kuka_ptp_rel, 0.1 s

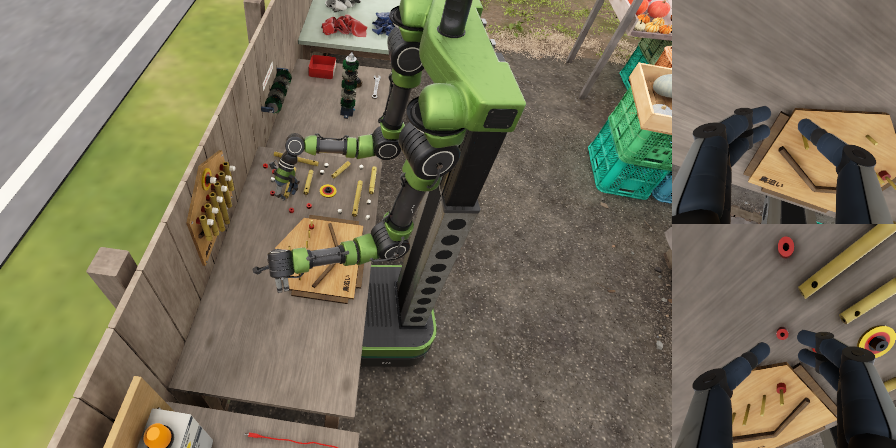R joints -1 -3 97 29 -70 127, 480 -167 899, -4 -3 -100, -64 -77 5, 30, tips 0 -24 146, 12 23 147, -12 23 146. L joints 15 1 95 40 -94 94, 477 253 915, 0 0 -100, 27 -96 0, 30, tips 0 24 145, 12 -23 146, -12 -23 146. Torso joints 773. Base. Camera 346 1009 2225, -4 -61 -79, -100 1 4

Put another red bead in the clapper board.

R: PTP_REL {A1 2.02, A2 2.83, A3 -4.34, A4 0.50, A5 0.80, A6 -1.54}
R: GRIP(29.8)
L: GRIP(29.8)
